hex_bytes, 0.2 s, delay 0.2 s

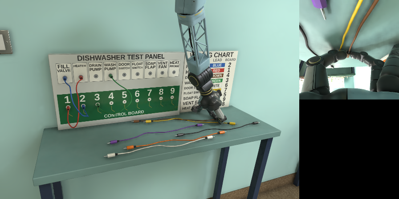R 357 444 959, 46 86 22, -31 -7 95, 8, tips 0 -18 156, 30 125 157, 0 13 160, -30 125 157. Camera 450, 1 34 94, 100 -3 0

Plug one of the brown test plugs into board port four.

800800800800800800FFF8008157F78007C28348007E67EB8007C182D
